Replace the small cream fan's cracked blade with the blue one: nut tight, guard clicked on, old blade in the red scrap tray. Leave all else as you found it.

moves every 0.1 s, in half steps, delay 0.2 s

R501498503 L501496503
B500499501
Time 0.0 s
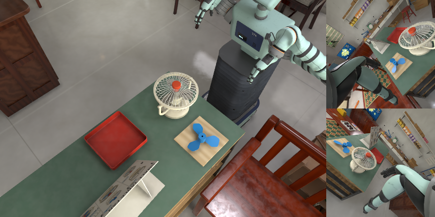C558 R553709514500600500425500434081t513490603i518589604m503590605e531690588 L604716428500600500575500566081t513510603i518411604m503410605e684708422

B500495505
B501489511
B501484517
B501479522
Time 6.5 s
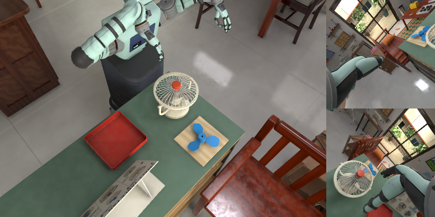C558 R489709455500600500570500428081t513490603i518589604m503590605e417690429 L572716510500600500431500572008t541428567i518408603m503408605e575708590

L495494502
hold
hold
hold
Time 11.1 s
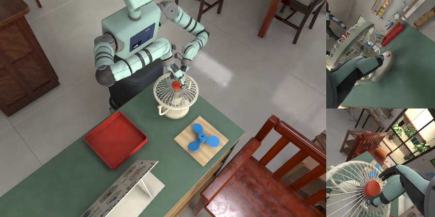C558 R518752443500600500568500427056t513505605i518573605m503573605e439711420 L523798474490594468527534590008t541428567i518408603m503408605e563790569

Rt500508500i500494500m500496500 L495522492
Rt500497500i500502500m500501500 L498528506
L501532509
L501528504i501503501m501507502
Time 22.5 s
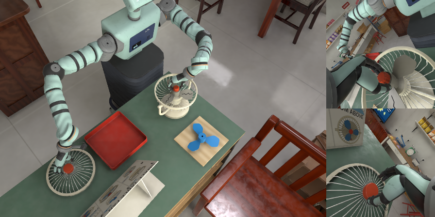C558 R388783345500600500446500416058t513504605i518575606m503575606e376718433 L517761444500600500598500517036t513485605i517437605m503436605e555740513

L500498506
hold
hold
hold
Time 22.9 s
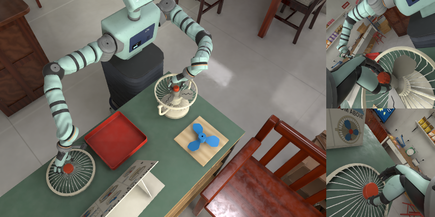C558 R388783345500600500446500416058t513504605i518575606m503575606e376718433 L517761444500600500598500518036t513485605i517437605m503436605e556740513

L499496502t500495500i500504500m500505500
R501496504 L501496503500498500500
L501496503t500495500i500504500m500505500
L501498503500498500500t500496500i500504500m500505500
R501496503 L499498502500498500500t500496500i500499500m500499500
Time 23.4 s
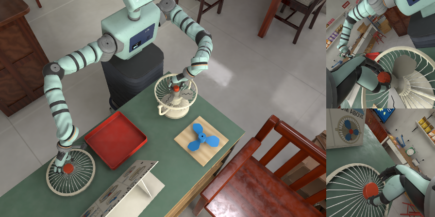C558 R388783345500600500446500416058t513504605i518575606m503575606e376718433 L518761444500600500598500519027t513480605i517440605m504441605e556740513

L501498504500490500500t500495500m500499500
L501498504500452500500t500492498i500505499m500503499
L499496504500412500500t501484495i500512497m500508498
L499496504498394499500t503477492i499517496m500511497e545498546
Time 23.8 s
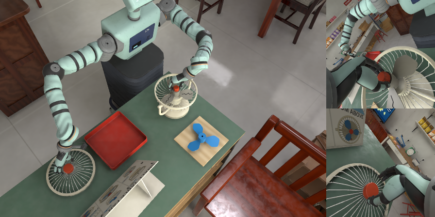C558 R388783345500600501446501416058t513504605i518575606m503575606e376718433 L518761444500600501590499543025t512478605i518440605m503441605e559741515

L499496504498392499500t503478492
L499496502500392500500t503477492i499516496
L499496502499390502500e503446503
L499496502498390499500
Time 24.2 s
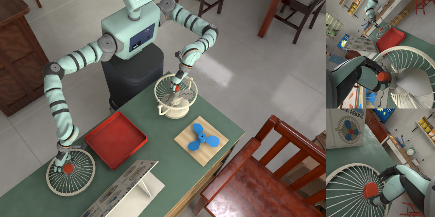C558 R388783345500600500446500416058t513504605i518575606m503575606e376718433 L517761444500600501529499596022t513477604i518442605m503442605e566736524

L499496502498390499500
L500496500498390499500
L500496500501392498500
L502496501501392498500
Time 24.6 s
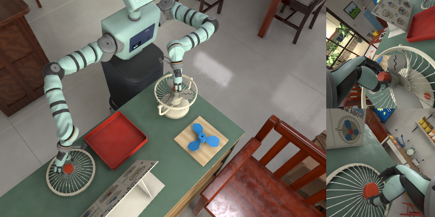C558 R388783345500600500446500416058t513504605i518575606m503575606e376718433 L517761443499600500449499586022t513477605i518443605m503443605e560719519

L502496501501390498500
L502496501501390498500
L503496503501398498500
L501494503501438498500
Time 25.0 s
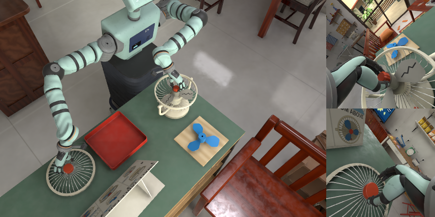C558 R388783345500600500446500416058t513504605i518575606m503575606e376718433 L517761443499600500404499529022t513478605i518443605m503443605e539703510

L501494503501480498500
hold
hold
L501496504500500500500
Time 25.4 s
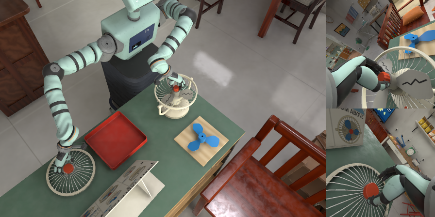C558 R388783345500600500446500416058t513504605i518575606m503575606e376718433 L517761443500600500400500502022t513478605i518443605m503443605e530700507

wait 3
Lt502479493i499512496m501507497
L501496503500502500500t501491498i500505499m500503499e491498497
Lt500501500i500499500m500499500e491494501
L501496503500510500500t500501500
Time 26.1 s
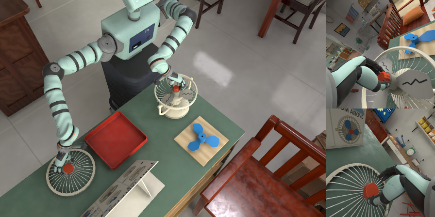C558 R388783345500600500446500416058t513504605i518575606m503575606e376718433 L517761443500600500400500503023t513478605i518443605m503443605e529699507

L501498503500548500500t500501500i500498500m500498500
L501498504500588500500t500501500i500498500m500497500
L500498506499606502500t500504500i500495500m500495500
L500498506499610502500t499506499e610578538
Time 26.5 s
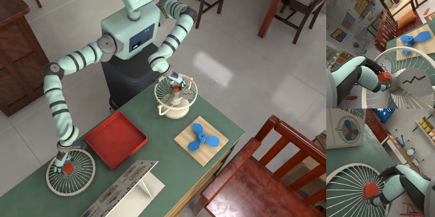C558 R388784345500600501446501416058t513504605i518575606m503575606e376718433 L517761443500600501407500537028t514481605i518441605m503440605e539701511

L500498506499610502500t499504500
L499498504499610502500t499502500
L499496504499610502500
L501496504499608502500t500499500
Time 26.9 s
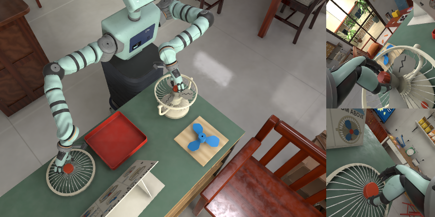C558 R388783345500600500446500416058t513504605i518575606m503575606e376718433 L517761443500600501456499590037t513486605i518437605m503437605e561718520

L502498505499610502500
L503498503499610502500
L501498503499608504500
L501498503499610502500
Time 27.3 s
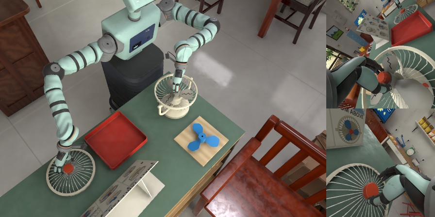C558 R388783345500600500446500416058t513504605i518575606m503575606e376718433 L517761444501600501547499588036t513485605i518436605m503437605e567733524

L501498503499610502500
L499496502499602502500
L499496504499564502500
hold
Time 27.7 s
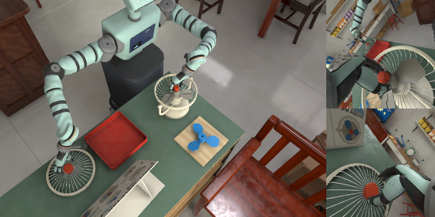C558 R388783345500600500446500416058t513504605i518575606m503575606e376718433 L518761444500600500594500535036t513485605i518436605m503437605e558738515

hold
hold
hold
hold
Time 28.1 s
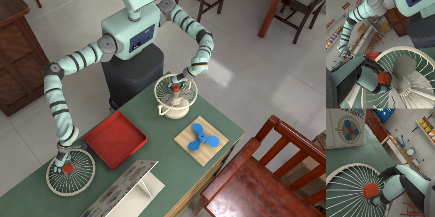C558 R388783345500600500446500416058t513504605i518575606m503575606e376718433 L518761444499600500598501517036t513485605i518436605m503437605e557738513

Lt500494500i500505500m500506500
L499496502501498498500
Lt500495500i500505500m500506500
L499498504500498500500t500495500i500506500m500506500
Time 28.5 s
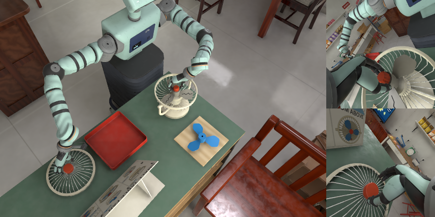C558 R388783345500600500446500416058t513504605i518575606m503575606e376718433 L518761443500600500598500518031t513482605i518439605m503439606e556738513

Lt500495500i500501500m501501500
L501498504500490500500t500495499i500502499m501502499
L501498504500452500500t501491497i500505498m501503498
L499498504498412499500t502487496i499509498m500505498
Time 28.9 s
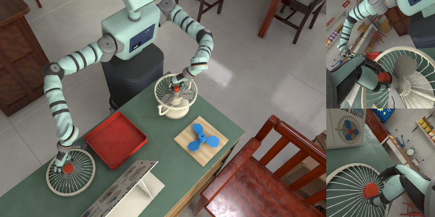C558 R388783345500600500446500416058t513504605i518575606m503575606e376718433 L517761443500600500598500520025t513479605i518441606m503442606e557738514

L499496504498394499500i499508498e544492548
L499496504497390501500
L497496503497392501500
L497496501499392502500
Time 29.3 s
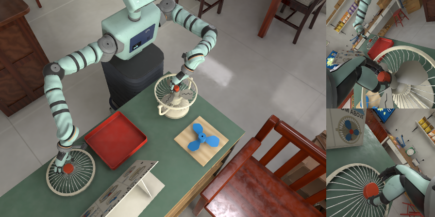C558 R388783345500600500446500416058t513504605i518575606m503575606e376718433 L517761443501600500557499582023t512478604i518442605m503443605e566735523

L497496501500390500500
L497496501498390499500
L499496502498390499500
L499496502500390500500
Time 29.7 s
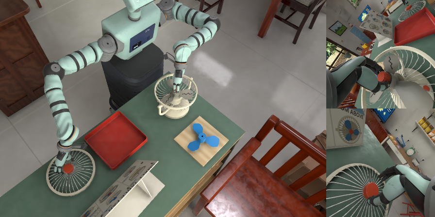C558 R388783345500600500446500416058t513504605i518575606m503575606e376718433 L517761443500600501488499599023t512478604i518442605m503443605e562718522

L500496500501390498500
L500496500501390496500
L500496500501390496500
L502494501499398497500t504488497
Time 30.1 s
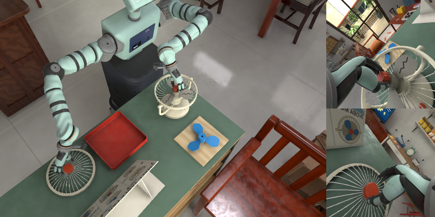C558 R388783345500600500446500416058t513504605i518575606m503575606e376718433 L517761443499600501413499549023t511478604i518443605m503443605e543702512

L502494501499438497500
L500494500499478497500
L501494503
hold
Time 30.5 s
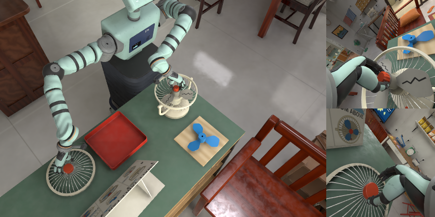C558 R388783345500600500446500416058t513504605i518575606m503575606e376718433 L517761443499600500400499503023t511478604i518443605m503443605e528698508

hold
L499496502500500500500
hold
hold
